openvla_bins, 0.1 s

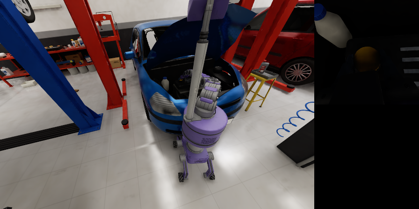R 370 -400 1638, -21 10 97, 93 -30 23, 56. Base. Camera 1586, -8 -76 -65

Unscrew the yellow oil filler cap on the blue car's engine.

128 128 128 127 120 121 127 128 128 128
